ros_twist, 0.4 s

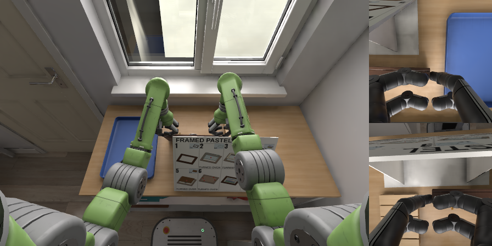R 484 -172 188, -28 -4 -96, 2 100 -5, 0, tips 0 -2 148, 18 11 108, -18 11 108, -18 -12 108. L 491 92 189, -12 1 -99, 3 100 0, 0, tips 0 4 148, 18 -11 108, -18 -11 108, -18 11 108. Base. Head 0 56. Camera 105 0 859, 56 0 -83, 0 -100 0

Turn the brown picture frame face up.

right_twist: {linear: {x: -0.023, y: 0.001, z: 0.021}, angular: {x: 0.00, y: 0.00, z: 0.00}}
right_gripper: {position: 0.000}
right_thumb: {thumb_x: -0.001, thumb_y: 0.003, thumb_z: -0.004}
right_index: {index_x: 0.000, index_y: 0.000, index_z: 0.000}
right_middle: {middle_x: 0.000, middle_y: 0.000, middle_z: 0.000}
right_ring: {ring_x: 0.000, ring_y: 0.000, ring_z: 0.000}
left_twist: {linear: {x: -0.022, y: 0.001, z: 0.022}, angular: {x: 0.00, y: 0.00, z: 0.00}}
left_gripper: {position: 0.000}
left_thumb: {thumb_x: 0.002, thumb_y: -0.008, thumb_z: -0.005}
left_index: {index_x: 0.000, index_y: 0.000, index_z: 0.000}
left_middle: {middle_x: 0.000, middle_y: 0.000, middle_z: 0.000}
left_ring: {ring_x: 0.000, ring_y: 0.000, ring_z: 0.000}
cmd_vel: {linear: {x: 0.000, y: 0.000}, angular: {z: 0.000}}
head: {pan: 0.00, tilt: 0.00}
